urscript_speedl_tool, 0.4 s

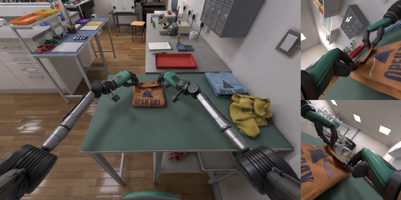R 58 443 556, -42 74 52, -47 -67 57, 0, tips 16 44 122, 20 58 126, 3 58 125, -13 50 122, -28 53 110. L -88 438 552, 47 73 49, -50 68 -54, 0, tips 16 -47 122, 20 -61 127, 4 -54 124, -12 -50 122, -27 -52 109. Base. Head 0 44. Camera 1393, 0 72 69, 100 0 0

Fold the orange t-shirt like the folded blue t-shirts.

speedl(in_tool([-0.008, -0.011, 0.024, -0.21, 0.01, 0.01]), a=5) # right
rq_move(255) # right
set_thumb([0.000, 0.000, 0.000]) # right
set_index([0.000, 0.000, 0.000]) # right
set_middle([0.000, 0.000, 0.000]) # right
set_ring([0.000, 0.000, 0.000]) # right
set_little([0.000, 0.000, 0.000]) # right
speedl(in_tool([-0.010, 0.012, 0.021, 0.21, -0.02, -0.01]), a=5) # left
rq_move(255) # left
set_thumb([0.000, 0.000, 0.000]) # left
set_index([0.000, 0.000, 0.000]) # left
set_middle([0.000, 0.000, 0.000]) # left
set_ring([0.000, 0.000, 0.000]) # left
set_little([0.000, 0.000, 0.000]) # left
set_base([0.000, 0.000, 0.000])
set_head([0.00, 0.00])
